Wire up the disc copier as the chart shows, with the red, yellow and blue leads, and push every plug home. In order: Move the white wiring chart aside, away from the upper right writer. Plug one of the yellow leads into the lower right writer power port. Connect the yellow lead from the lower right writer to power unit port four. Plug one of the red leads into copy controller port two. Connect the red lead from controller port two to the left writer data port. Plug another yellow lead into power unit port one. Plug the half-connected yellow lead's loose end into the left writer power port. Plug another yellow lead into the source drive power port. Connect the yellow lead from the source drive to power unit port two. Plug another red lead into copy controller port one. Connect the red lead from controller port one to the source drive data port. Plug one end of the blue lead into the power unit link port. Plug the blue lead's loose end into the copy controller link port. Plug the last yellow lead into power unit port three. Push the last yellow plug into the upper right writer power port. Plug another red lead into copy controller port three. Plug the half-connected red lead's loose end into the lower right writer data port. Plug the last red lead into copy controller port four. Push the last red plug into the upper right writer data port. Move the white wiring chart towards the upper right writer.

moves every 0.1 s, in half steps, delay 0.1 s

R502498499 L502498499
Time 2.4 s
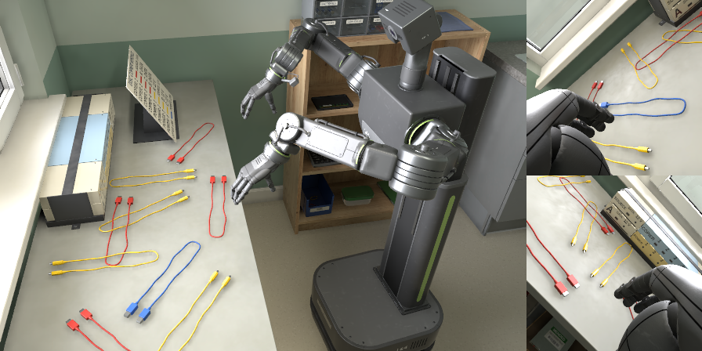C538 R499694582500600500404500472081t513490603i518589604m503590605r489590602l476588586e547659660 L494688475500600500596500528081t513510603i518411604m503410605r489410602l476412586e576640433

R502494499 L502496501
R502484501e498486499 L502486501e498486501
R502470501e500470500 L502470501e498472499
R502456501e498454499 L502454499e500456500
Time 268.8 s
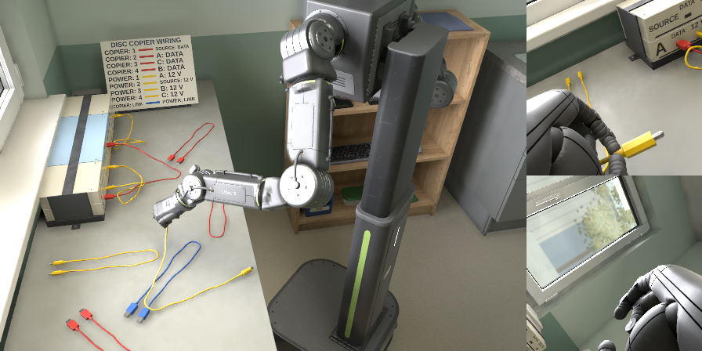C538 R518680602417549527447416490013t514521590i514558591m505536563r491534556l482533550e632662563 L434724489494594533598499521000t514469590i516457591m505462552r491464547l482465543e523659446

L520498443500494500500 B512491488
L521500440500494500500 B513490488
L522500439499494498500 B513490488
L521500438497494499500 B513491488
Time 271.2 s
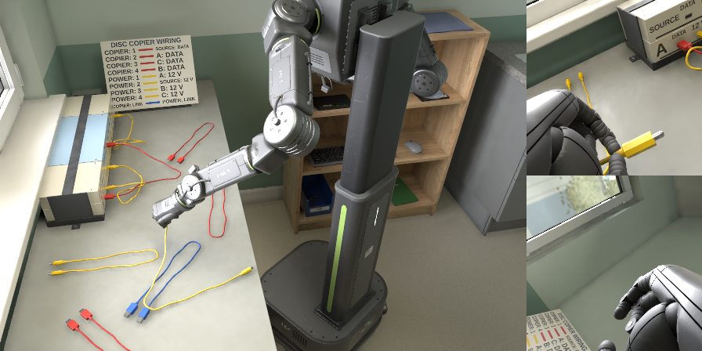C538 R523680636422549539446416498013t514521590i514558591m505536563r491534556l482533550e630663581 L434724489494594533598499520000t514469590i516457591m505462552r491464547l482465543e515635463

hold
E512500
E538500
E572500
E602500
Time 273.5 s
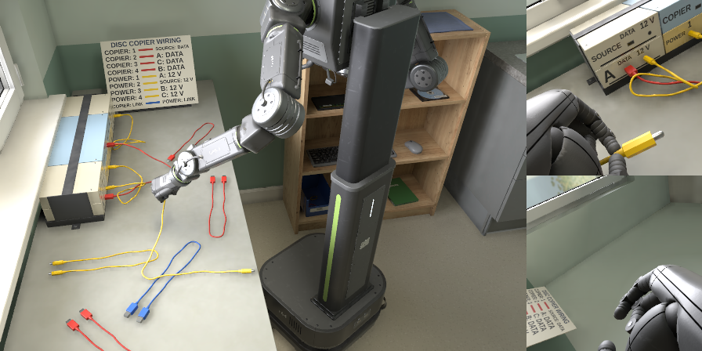C538 R531681654426550545446416503013t514521590i514558591m505536563r491534556l482533550e632663588 L430723515496595532599500512000t514469590i516457591m505462552r491464547l482465543e508635480

hold
hold
hold
hold
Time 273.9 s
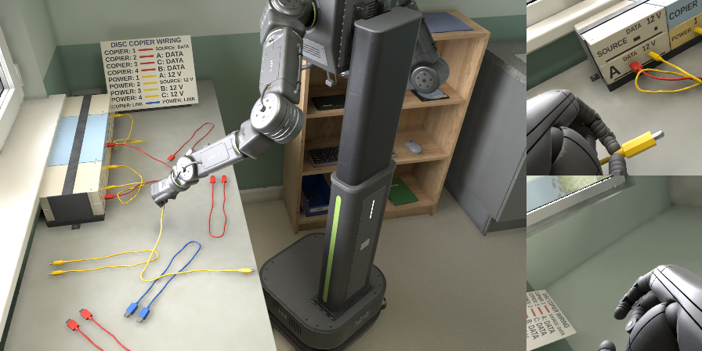C538 R530679649426549546446416502013t514521590i514558591m505536563r491534556l482533550e632663587 L429724511497594534599499512000t514469590i516457591m505462552r491464547l482465543e508635480

hold
hold
hold
hold
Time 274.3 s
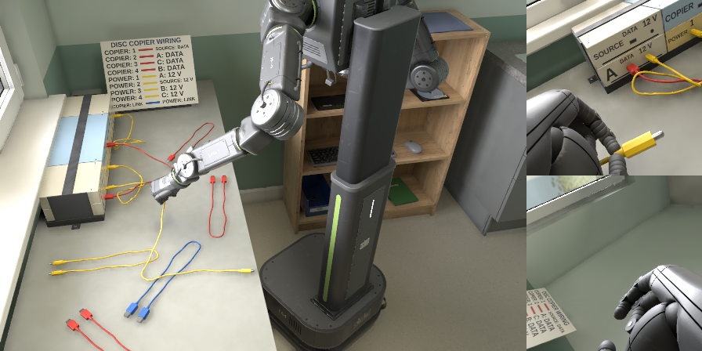C538 R530680651426549545446416502013t514521590i514558591m505536563r491534556l482533550e632663588 L429724512497594533599499512000t514469590i516457591m505462552r491464547l482465543e508635480

hold
hold
L497490508500492500500
L493482511500482500500
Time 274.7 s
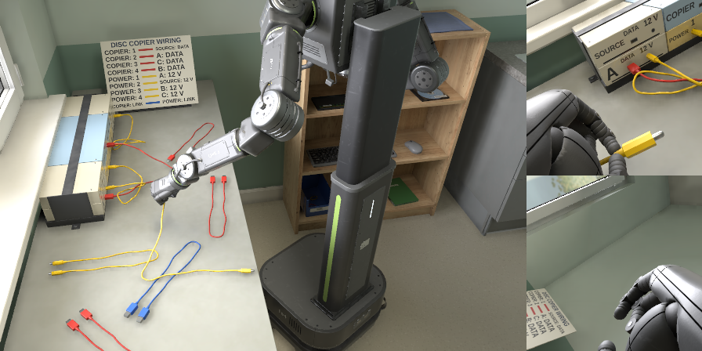C538 R530680651426549545446416502013t514521590i514558591m505536563r491534556l482533550e632663587 L429723512496594533599499512000t514469590i516457591m505462552r491464547l482465543e508635480

L486478521500470500500
L479480528498462500500
L475484536498458500500
L470486540498456500500
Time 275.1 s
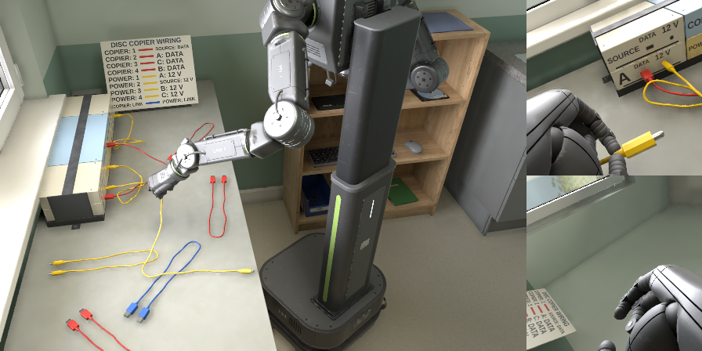C538 R530680651426549546446416502013t514521590i514558591m505536563r491534556l482533550e632663587 L426720516491594532595499531000t514469590i516457591m505462552r491464547l482465543e515644484

L470490542500456500500
L468492541500454500500e495576576
L468496541498456500500
L468498539498456500500
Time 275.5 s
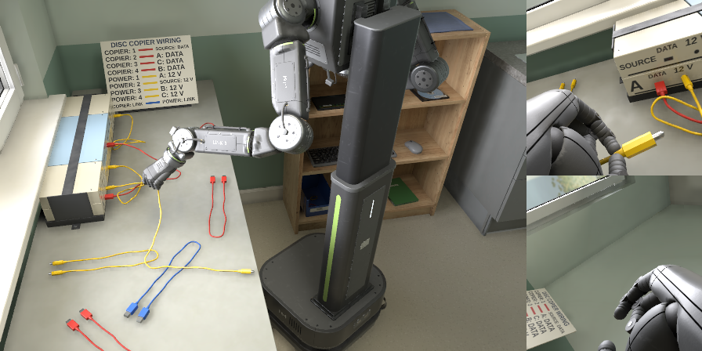C538 R530680651426549546446416502013t514521590i514558591m505536563r491534556l482533550e632662587 L420718522482594528583499556000t514469590i516457591m505462552r491464547l482465543e518660497

L468498539498456500500
L466500539498456500500
L466500539498456500500
L466502539498456500500
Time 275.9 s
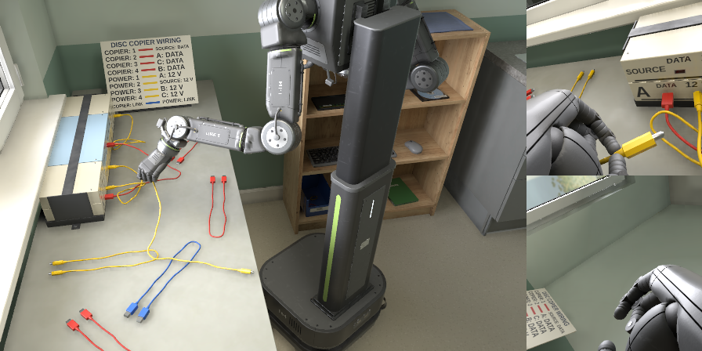C538 R530680651426549546446416502013t514521590i514558591m505536563r491534556l482533550e632662587 L414718529476595521564499577000t514469590i516457591m505462552r491464547l482465543e513670512

L466504539498456500500
L465504537498456500500e443520577
L465506537500456500500e439514573
L463506533500456500500e439508579
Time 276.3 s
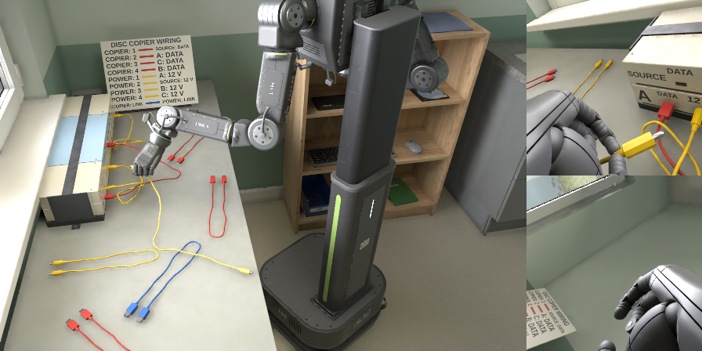C538 R530680651426549545446416502013t514521590i514558591m505536563r491534556l482533550e632662587 L407719535471595513540499592000t514469590i516457591m505462552r491464547l482465543e504676528

L463508533498456500500e443506603
L463510531498456500500e443498621
L463514531498456500500e439486619
L463516529498456500500e430474604
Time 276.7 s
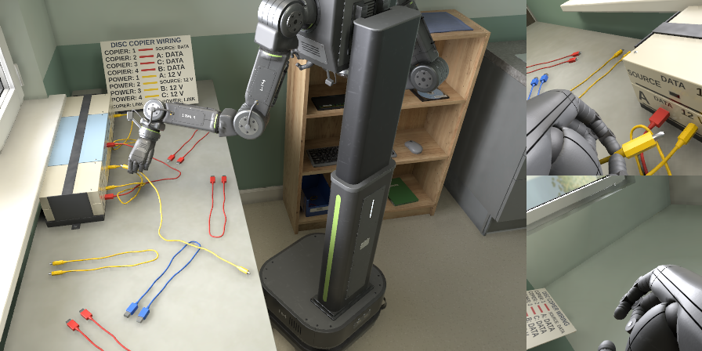C538 R530680651426549545446416502013t514521590i514558591m505536563r491534556l482533550e632663587 L400721541469595505513499599000t514469590i516457591m505462552r491464547l482465543e493678545

L462520525500456500500e422462581
L462522517500458500500e416454561
L469520509498464500500e426454544
L480516504498474500500e441460531
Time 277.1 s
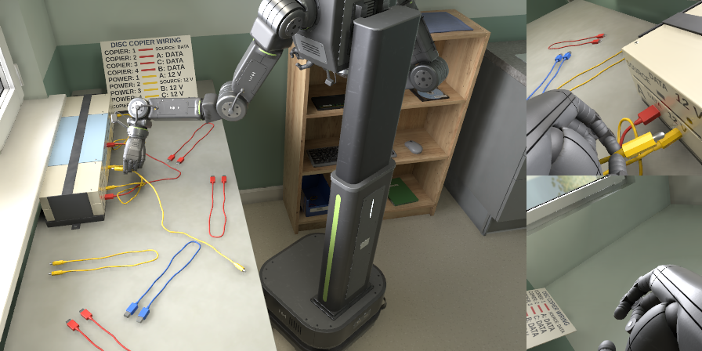C538 R530680651426549545446416502013t514521590i514558591m505536563r491534556l482533550e632662587 L393725545469595496485500599000t514469590i516457591m505462552r491464547l482465543e479671561

L490508503500486500500e464476519
hold
L502498498500498500500
hold
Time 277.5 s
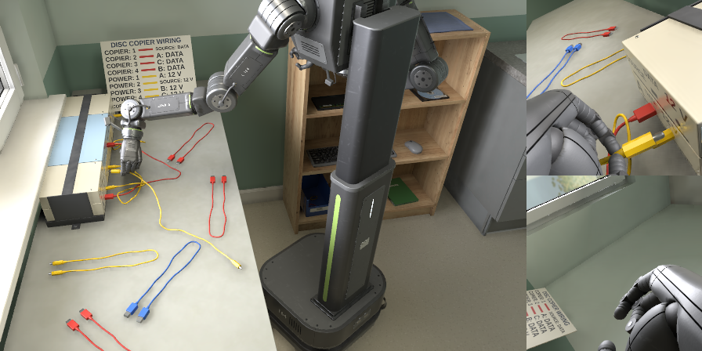C538 R530680651426549545446416502013t514521590i514558591m505536563r491534556l482533550e632663587 L390727545470595493477500597000t514469590i516457591m505462552r491464547l482465543e471666566

hold
L498498498
L492500495
L491500493e486488505
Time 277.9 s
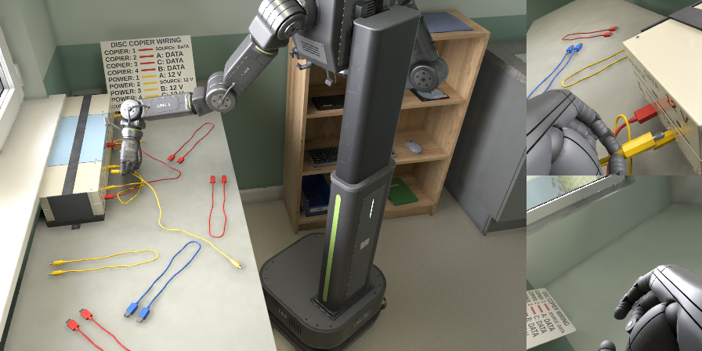C538 R530680651426549545446416502013t514521590i514558591m505536563r491534556l482533550e632663587 L390727545470595492476500597000t514469590i516457591m505462552r491464547l482465543e471666565

L491500493e485486507
L490500495e485488507
L490498497e486488505
L492496497e488490505
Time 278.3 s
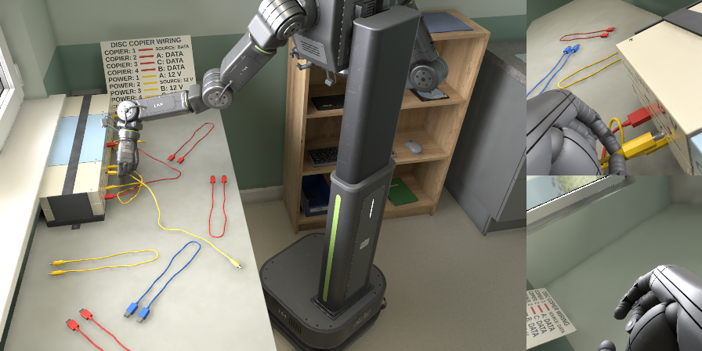C538 R530680651426549545446416502013t514521590i514558591m505536563r491534556l482533550e632662587 L388728544470595492476500597000t514469590i516457591m505462552r491464547l482465543e468664566

L494498497e490490505
L494498497e490490503
L496498498
hold
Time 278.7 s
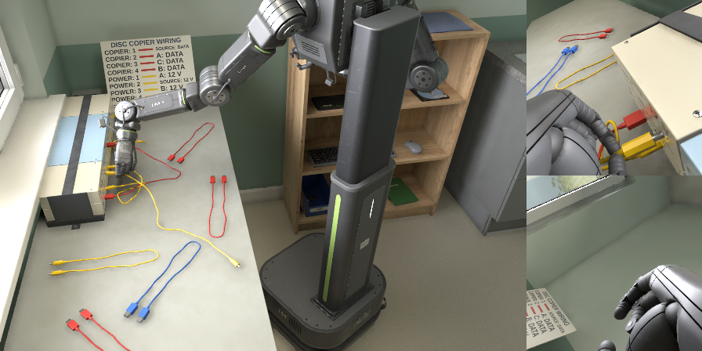C538 R530680651426549545446416502013t514521590i514558591m505536563r491534556l482533550e632663587 L386728543470595492476500597000t514469590i516457591m505462552r491464547l482465543e466662567

hold
L498498500
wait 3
L498494502
L496492504
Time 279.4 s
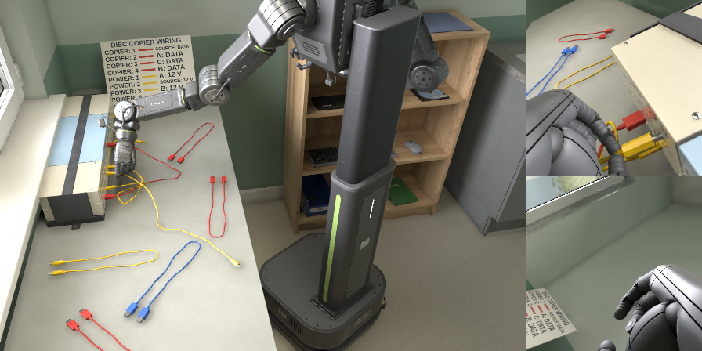C538 R530680651426549545446416502013t514521590i514558591m505536563r491534556l482533550e632663587 L386727543470595492476500597000t514469590i516457591m505462552r491464547l482465543e465661567

L495490508e495492512
L495490508e495490514
L493492505
L490494499
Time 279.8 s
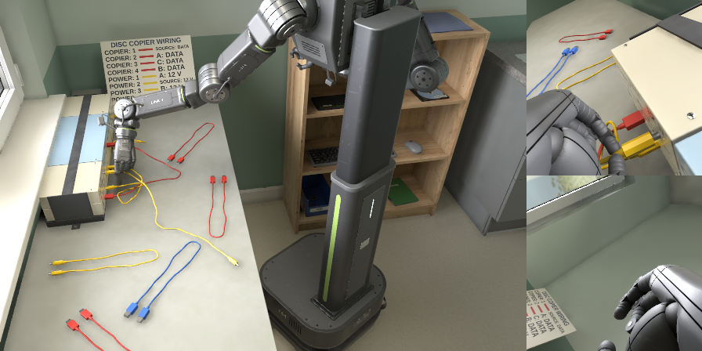C538 R530680651426549545446416502013t514521590i514558591m505536563r491534556l482533550e632663587 L386726544470595492476500597000t514469590i516456591m505462552r491464547l482465543e465661568

L488496497
L486498497
L486498497
L484498497
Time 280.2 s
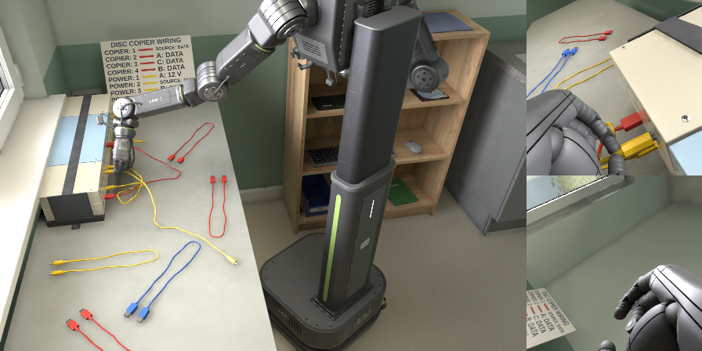C538 R531680651426549545446416502013t514521590i514558591m505536563r491534556l482533550e632662587 L385726544470595492476500597000t514469590i516456592m505462552r491464547l482465543e463659568

L482498494
L480500494
hold
hold
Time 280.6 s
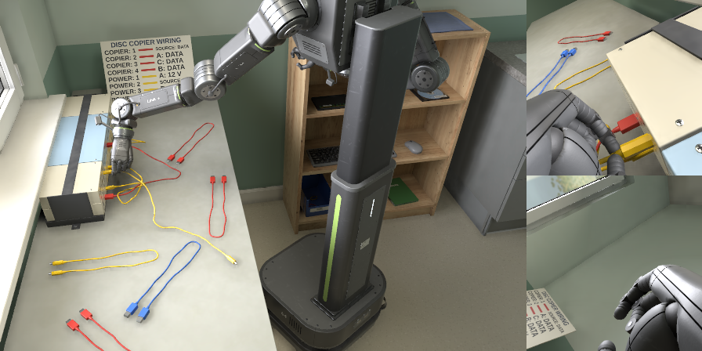C538 R531680651426549545446416502013t514521590i514558591m505536563r491534556l482533550e632662587 L384726544470595492476500597000t513468590i516456592m505462552r491464547l482465543e461658567

hold
hold
L496496500t504484490
L504498500500500500500t503489493i502511491m500500502r500500501l500500501
L506498501t502499498i500499497m500502505r500501503l501502504
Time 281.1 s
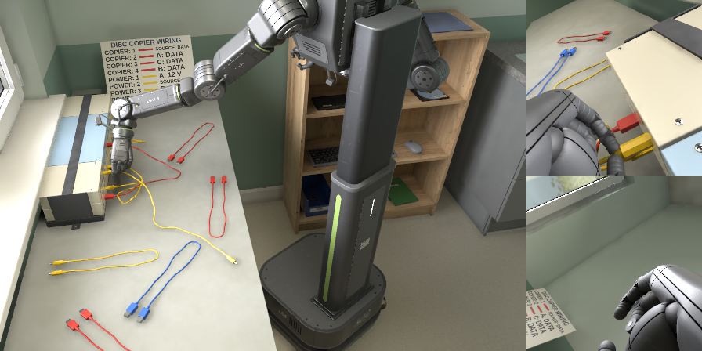C538 R531680651426549545446416502013t514521590i514558591m505536563r491534556l482533550e632662587 L384726544470595492476500597000t513468590i516456592m505462552r491464547l482465543e461658567

Lt501508501i498488500m500501509r500502507l500501504
L504496500t501511502i498487500r500501504l501502505
L506492501t500511502i498488501m500500505
L512482501t500505500i499496500m500500502r500500502e516508520
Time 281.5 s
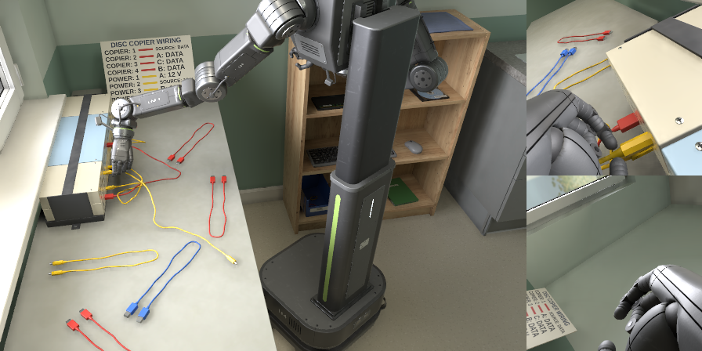C538 R530680651426549545445416502013t514521590i514558591m505536563r491534556l482533550e632662587 L384726544470595492476500597007t514474591i515447591m505463560r491466552l482466547e463659568

L518468504t500501499l500500502e529512537
L534450505i500501500e547516554
L549440508t500499500r500500502e563522560
L561448509
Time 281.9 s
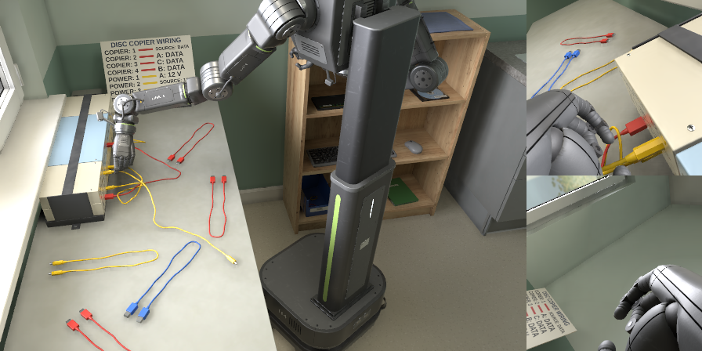C538 R530680651426549545446416502013t514521590i514558591m505536563r491534556l482533550e632663587 L387721545470595493476500597014t514479590i514442591m505463562r491466554l482467550e468661574

L562464508
L544482506
hold
hold
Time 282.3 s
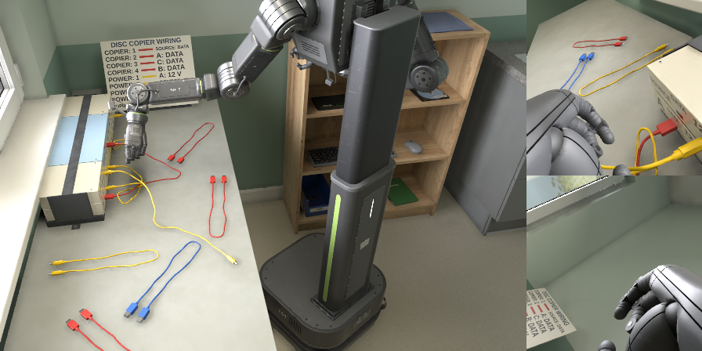C538 R530680651426549545446416502013t514521590i514558591m505536563r491534556l482533550e632663587 L397714546470595493476500597013t514478591i514442591m505463562r491466556l482467550e479665582

hold
hold
hold
L498494498500504502500
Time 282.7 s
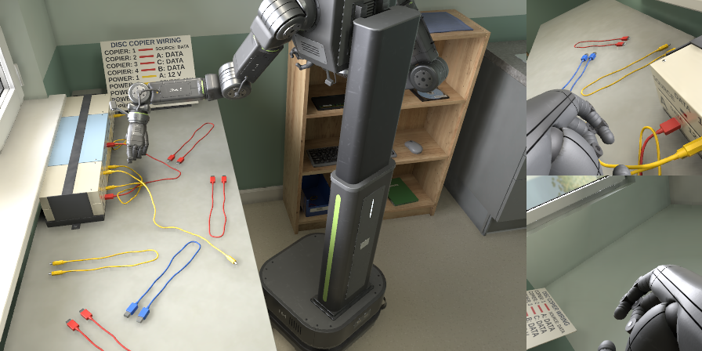C538 R530680651426549545446416502013t514521590i514558591m505536563r491534556l482533550e632663588 L397714546470595492476500597013t514478591i514442591m505463562r491466556l482467550e480665582

L484490495497518508500
L466480497491538515500e524524476
L451464508484562525500e542536460
L443446527475586532500e559548443
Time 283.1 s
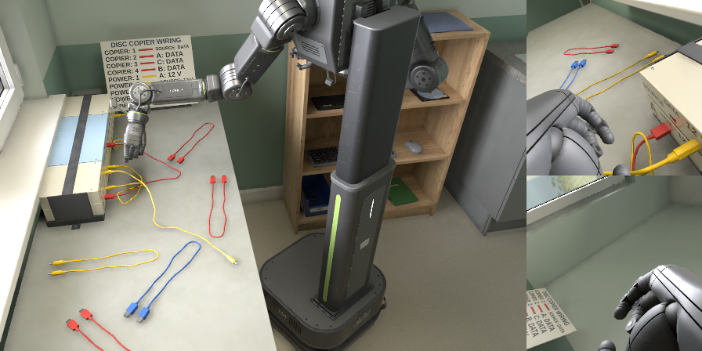C538 R530680651426549545446416502013t514521590i514558591m505536563r491534556l482533550e632663588 L394712546465594494486502599013t514478591i514442591m505463562r491466556l482467550e482667580

L446426545460604539500e573552424
L462410563438614543500e581552403
L492404590421622547500e589546381
L535414630413630550500
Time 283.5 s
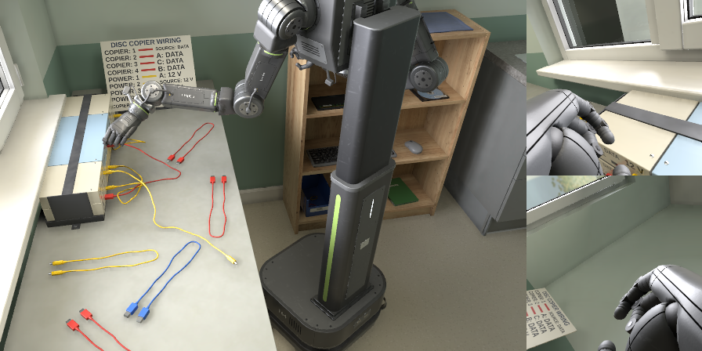C538 R530680651426549545446416502013t514521590i514558591m505536563r491534556l482533550e632663588 L383700553444583499541528587013t514478591i514442591m505463562r491466556l482467550e493675568

L591438673413638550500
L657468701419644549500
L723494707434644546500e604484353
L777508685450642542500e603466363
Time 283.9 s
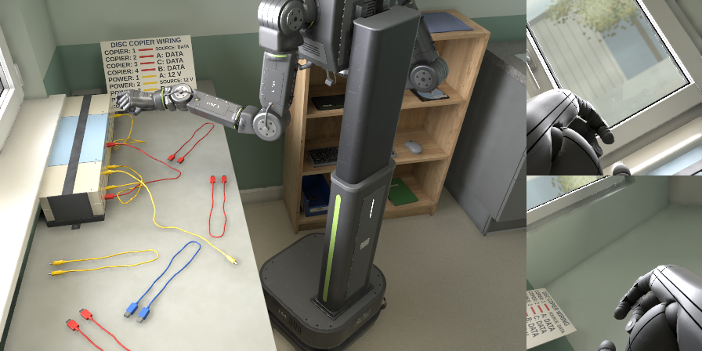C538 R530680651426549545446416502013t514521590i514558591m505536563r491534556l482533550e632663587 L395686582426566513567574507013t514478591i514442591m505463562r491466556l482467550e510680543

L806508650469632535500
L810498606485620529500
L789484566498604522500
L748472534507584515500
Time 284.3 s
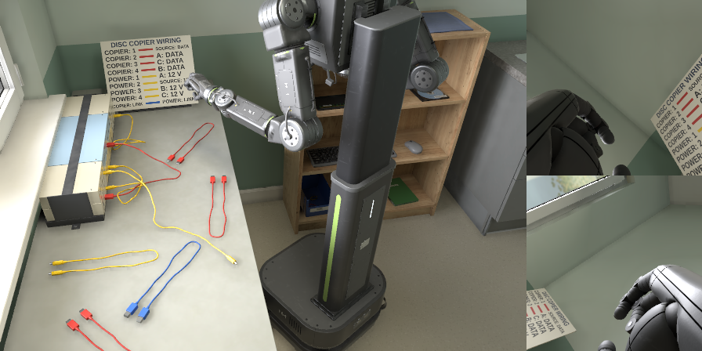C538 R530680651426549545446416502013t514521590i514558591m505536563r491534556l482533550e632663587 L448687612439557555526580445013t514478591i514442591m505463562r491466556l482467550e528672520

L691468515511564507500
L630472504512544503500
L570482500508526501500
L528492501
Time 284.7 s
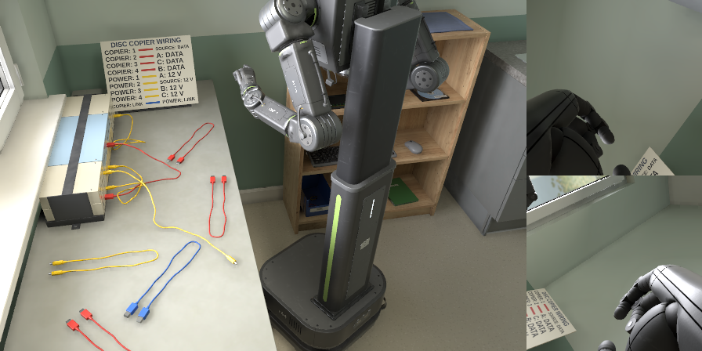C538 R530680651426549545446416502013t514521590i514558591m505536563r491534556l482533550e632662587 L486681617463551578496583444013t514478591i514442591m505463562r491466556l482467550e537663508

hold
hold
hold
hold
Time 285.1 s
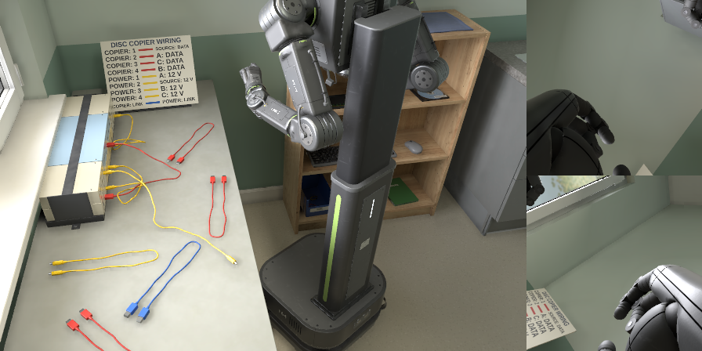C538 R530680651426549545446416502013t514521590i514558591m505536563r491534556l482533550e632662587 L490680617468549581493584446013t514478591i514442591m505463562r491466556l482467550e537662507

hold
L500502502
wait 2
L498500502
hold
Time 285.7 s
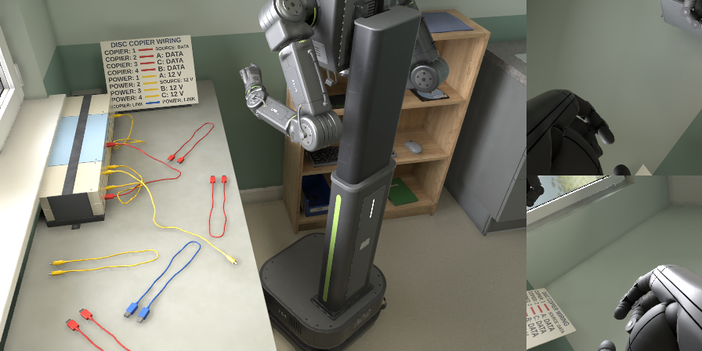C538 R530680651426549545446416502013t514521590i514558591m505536563r491534556l482533550e632662587 L490681617468549581493584446013t514478591i514442591m505463562r491466556l482467550e537663507

hold
L500500500
B500500502
B500500507
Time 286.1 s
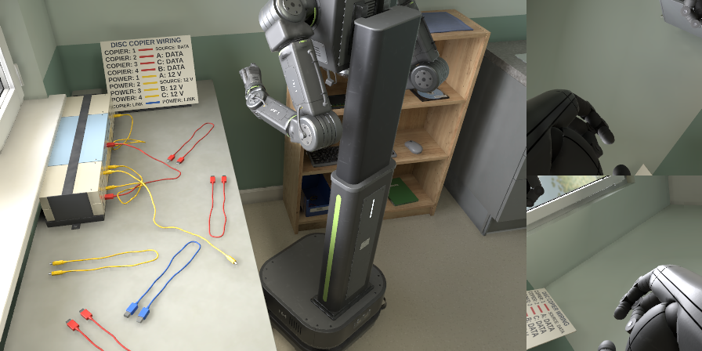C538 R530680651426549545446416502013t514521590i514558591m505536563r491534556l482533550e632662587 L490681617468549581493584446013t514478591i514442591m505463562r491466556l482467550e536663507

B499499515
B498499524
B498499532
B498499539
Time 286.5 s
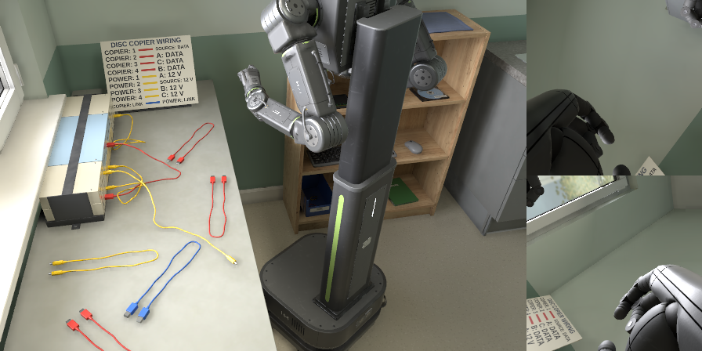C538 R526680649423549541446416499013t514521590i514558591m505536563r491534556l482533550e632662590 L488681613463549579496584446013t514478591i514442591m505463562r491466556l482467550e540663506

B498499546
B497498552
B497498558
B497498564
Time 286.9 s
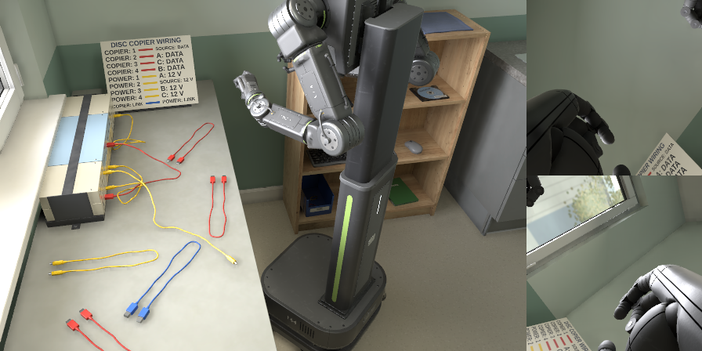C538 R516680642418549530446416491013t514521590i514558591m505536563r491534556l482533550e629662599 L484681601452549573504584446013t514478591i514442591m505463562r491466556l482467550e550663502

B496498569
B496497573
B496497577
B496497579
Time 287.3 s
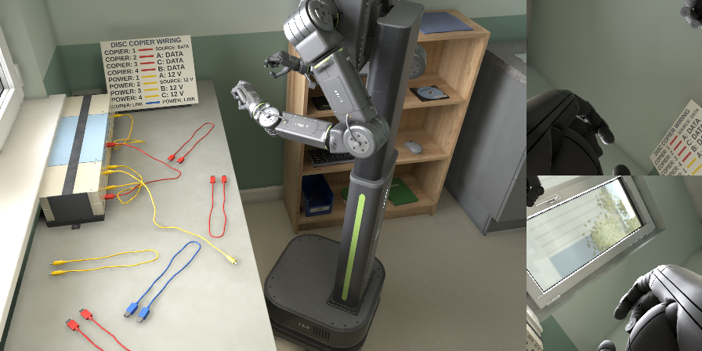C538 R504680629414549511449416480013t514521590i514558591m505536563r491534556l482533550e624662611 L481681582438549561516584448013t514478591i514442591m505463562r491466556l482467550e566663500

B495498581
B495497582
B496497582
B496497581
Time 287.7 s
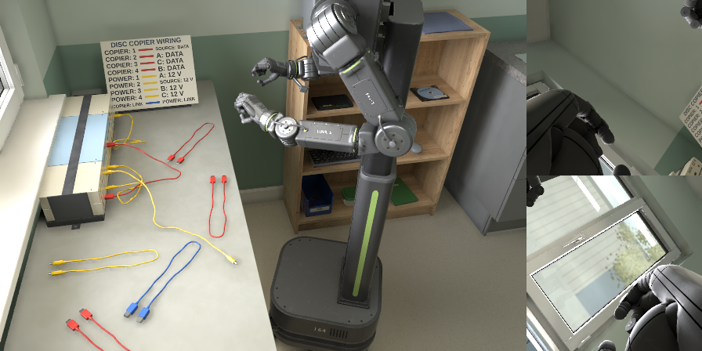C538 R493680612414549490456416468013t514521590i514558591m505536563r491534556l482533550e614662624 L483681561425549543528584453013t514478591i514442591m505463562r491466556l482467550e585663502

B496498580
B496498578
B496497574
B496497570
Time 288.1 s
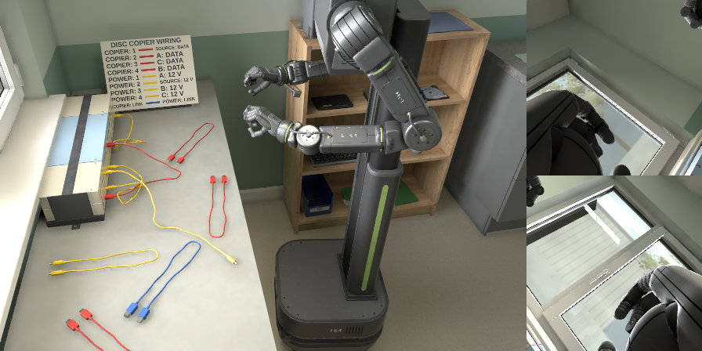C538 R487680593419549469465416458013t514521590i514558591m505536563r491534556l482533550e602662634 L489681541416549524539584461013t514478591i514442591m505463562r491466556l482467550e603663509

B496498566
B496498561
B497498555
B498499549
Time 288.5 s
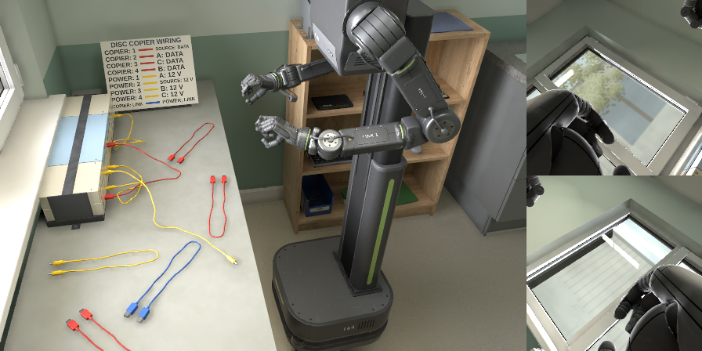C538 R486680578426549454474416452013t514521590i514558591m505536563r491534556l482533550e590662640 L498681526413549507545584470013t514478591i514442591m505463562r491466556l482467550e617663518

B498499542
B498499534
B498499526
B499499519
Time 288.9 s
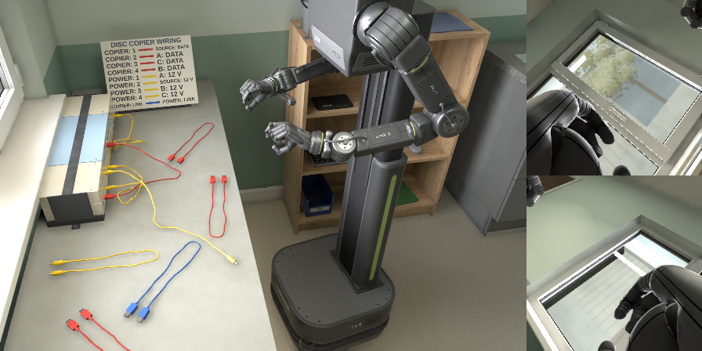C538 R487680568432549445480416450013t514521590i514558591m505536563r491534556l482533550e581662642 L505681518413549497549584475013t514478591i514442591m505463562r491466556l482467550e624663524

B499499511
hold
hold
hold
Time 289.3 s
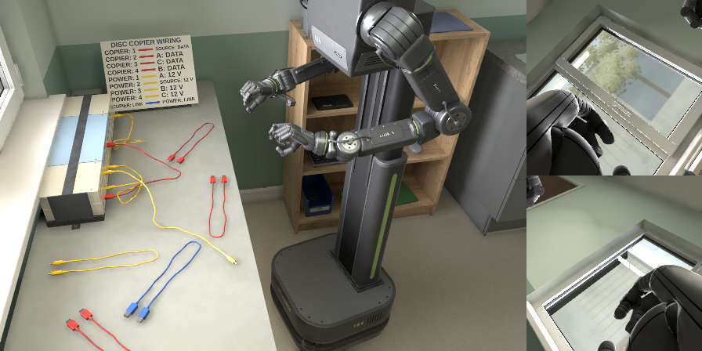C538 R487680566434549443481416449013t514521590i514558591m505536563r491534556l482533550e579662643 L507681517413549494549584477013t514478591i514442591m505463562r491466556l482467550e626663527

R500506498 L500506498
R500518500e500518500 L500518500e500518500
R498534500e500536502 L500534500e500536500
R498548500e500550502 L498548500e500550500
R500558500e501552496 L498560500e497552505
